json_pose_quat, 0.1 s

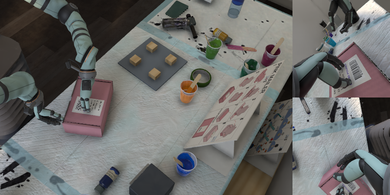R 488 -115 148, 81 22 -55, -53 -15 -84, 18, tips 13 24 104, 18 55 105, 3 55 105. L 521 18 87, 2 -5 -100, -41 91 -5, 36, tips 13 -15 105, 18 -63 105, 3 -64 105. Base. Camera 932 -523 1089, -17 54 -82, 93 36 5
{"right": {"position": [0.488, -0.115, 0.148], "rotation": [0.377, -0.699, 0.533, -0.290], "gripper": 0.018, "thumb": [0.013, 0.024, 0.104], "index": [0.018, 0.055, 0.105], "middle": [0.003, 0.055, 0.105]}, "left": {"position": [0.521, 0.018, 0.087], "rotation": [0.007, -0.208, 0.978, -0.027], "gripper": 0.036, "thumb": [0.013, -0.015, 0.105], "index": [0.018, -0.063, 0.105], "middle": [0.003, -0.064, 0.105]}, "base": [0.000, 0.000, 0.000]}

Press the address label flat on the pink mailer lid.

{"right": {"position": [0.488, -0.115, 0.147], "rotation": [0.377, -0.700, 0.533, -0.290], "gripper": 0.017, "middle": [0.003, 0.054, 0.105]}, "left": {"position": [0.520, 0.019, 0.081], "rotation": [0.005, -0.208, 0.978, -0.026]}}
